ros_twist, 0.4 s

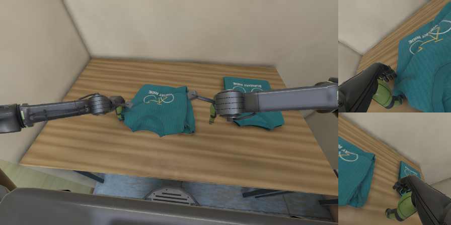R 440 -141 151, 0 -1 -100, 96 -28 0, 58, tips 15 11 125, 21 83 126, 4 83 125, -13 84 121, -28 86 109. L 494 291 39, 3 0 -100, -99 -14 -3, 51, tips 15 -13 124, 21 -80 126, 4 -80 125, -12 -80 122, -27 -82 109. Base. Head 6 54. Camera 96 8 627, 58 6 -81, 10 -100 0

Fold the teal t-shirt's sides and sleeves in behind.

right_twist: {linear: {x: 0.008, y: 0.026, z: -0.028}, angular: {x: 0.02, y: -0.01, z: 0.23}}
right_gripper: {position: 0.058}
right_thumb: {thumb_x: 0.000, thumb_y: 0.000, thumb_z: 0.000}
right_index: {index_x: 0.000, index_y: 0.000, index_z: 0.000}
right_middle: {middle_x: 0.000, middle_y: 0.000, middle_z: 0.000}
right_ring: {ring_x: 0.000, ring_y: 0.000, ring_z: 0.000}
right_little: {little_x: 0.000, little_y: 0.000, little_z: 0.000}
left_twist: {linear: {x: -0.004, y: -0.005, z: 0.058}, angular: {x: 0.02, y: 0.00, z: -0.15}}
left_gripper: {position: 0.052}
left_thumb: {thumb_x: 0.000, thumb_y: 0.000, thumb_z: 0.000}
left_index: {index_x: 0.000, index_y: 0.000, index_z: 0.000}
left_middle: {middle_x: 0.000, middle_y: 0.000, middle_z: 0.000}
left_ring: {ring_x: 0.000, ring_y: 0.000, ring_z: 0.000}
left_little: {little_x: 0.000, little_y: 0.000, little_z: 0.000}
cmd_vel: {linear: {x: 0.000, y: 0.000}, angular: {z: 0.000}}
head: {pan: 0.00, tilt: 0.00}
